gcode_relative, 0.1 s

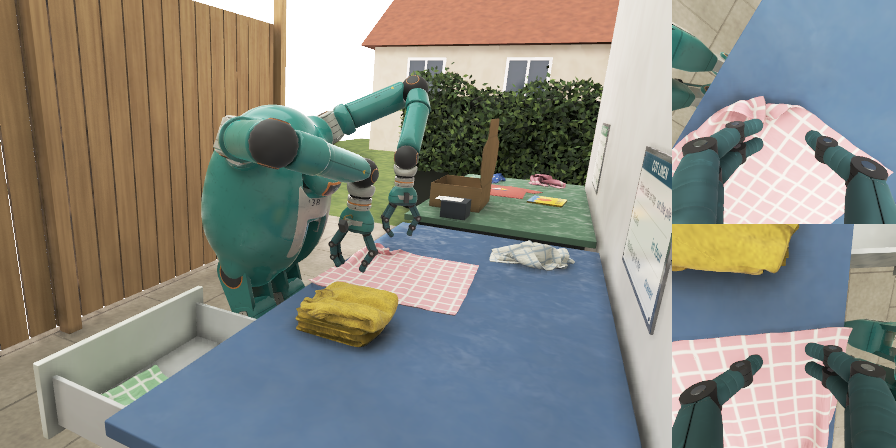R 329 -162 895, -8 0 -100, -100 -1 8, 46, tips 0 -32 145, 12 31 147, -12 31 147. L 340 176 902, -1 2 -100, 80 59 0, 46, tips 0 32 146, 12 -31 147, -12 -30 147. Base. Camera 780 -1163 1290, -43 86 -26, 89 46 4

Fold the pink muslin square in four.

T1 G91 G1 X8.9 Y1.2 Z-0.4 A0.0 B-0.7 C0.3 S45.9
T2 G91 G1 X5.5 Y1.7 Z-0.8 A0.0 B-0.2 C-3.5 S45.9
